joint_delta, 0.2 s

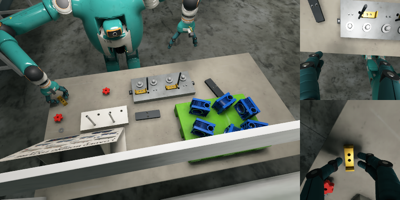R joints 57 81 -57 106 85 -77 -91, 422 -372 33, -1 1 -100, -62 79 2, 36, tips 0 -27 145, 12 26 146, -12 26 147. L joints 88 113 -68 130 -70 86 -51, 305 380 221, 0 1 -100, 1 -100 -1, 126, tips 0 75 145, 12 -74 147, -12 -74 147. Torso joints 472. Base. Camera 976 89 822, -50 7 -87, 17 99 -1

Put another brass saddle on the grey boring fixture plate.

R487484492490480515501491t500505500i500496500m500496500 L500501500500500500500500 B500500500
